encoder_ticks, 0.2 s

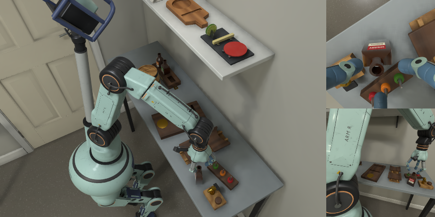R joints 42 7 107 9 60 -86, 313 -276 145, 1 1 -100, 77 64 1, 50, tips 0 -33 147, 28 17 147, -29 17 146. Torso joints 197. Base. Camera 83 -769 1176, 13 62 -77, 95 -29 -7
2530,2124,3261,2151,2725,1065,50,0,-33,147,28,17,147,-29,17,146,197,0,0,2048

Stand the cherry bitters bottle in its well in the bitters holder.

2533,2129,3257,2148,2721,1064,50,0,-33,147,29,17,146,-29,17,147,197,0,0,2048
